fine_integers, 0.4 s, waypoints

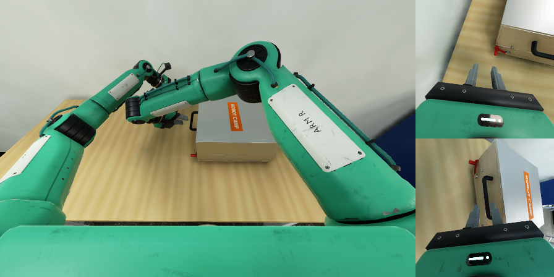R 598 114 146, 49 -57 -66, 3 -74 67, 26. L 799 161 134, 17 -63 -76, -99 -11 -13, 31. Base. Head 0 50. Camera 133 2 577, 64 0 -77, 0 -100 0
59765,11419,14566,23520,2686,5971,2597,79875,16099,13366,19299,-18052,8325,3078,0,0,0,16,8737

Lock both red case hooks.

56084,14166,14659,22610,7368,3075,2597,79873,16097,13375,19310,-18066,8314,3078,-4,7,3,12,8736
